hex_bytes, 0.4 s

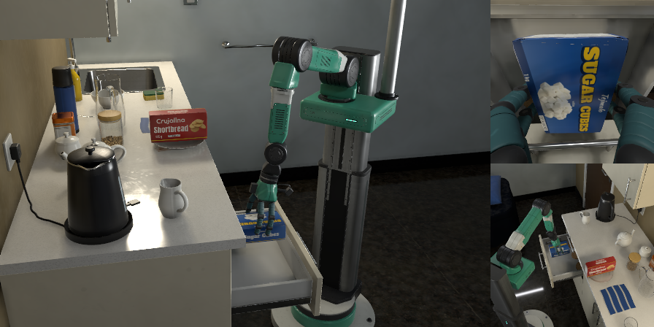R 53 871 1476, -21 97 -10, 24 -5 -97, 106, tips 18 -61 147, 18 61 147, -18 61 147, -18 -61 147. Camera 1654, 1 41 91, 100 -1 0

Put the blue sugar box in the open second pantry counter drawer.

8B07D7C2B8748407FF47C800800800800800800800800800800800800
